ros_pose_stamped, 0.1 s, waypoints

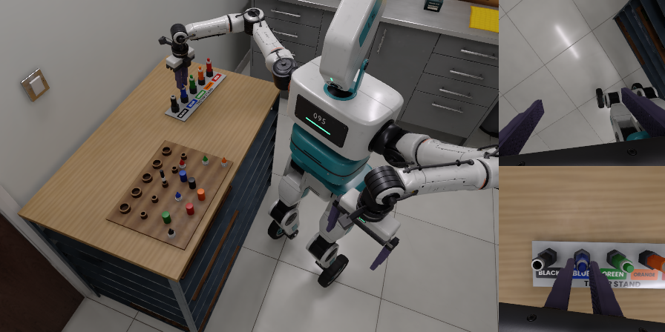R 208 -705 109, 3 -11 -99, -97 -23 0, 24. L 388 327 308, 0 0 -100, 0 -100 0, 128. Base. Camera 865 448 1129, -43 -46 -78, -74 67 1
right_pose: {position: {x: 0.2081, y: -0.7049, z: 0.1092}, orientation: {x: 0.783, y: -0.619, z: 0.045, w: 0.033}}
right_gripper: {position: 0.0245}
left_pose: {position: {x: 0.3877, y: 0.3270, z: 0.3083}, orientation: {x: -1.000, y: 0.000, z: 0.000, w: 0.000}}
left_gripper: {position: 0.1280}
base: {forward: 0.0000, left: 0.0000, turn_left: 0.000}

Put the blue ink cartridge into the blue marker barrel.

right_pose: {position: {x: 0.2081, y: -0.7051, z: 0.1089}, orientation: {x: 0.785, y: -0.617, z: 0.045, w: 0.038}}
left_pose: {position: {x: 0.3885, y: 0.3260, z: 0.3083}, orientation: {x: -1.000, y: 0.000, z: 0.000, w: 0.000}}
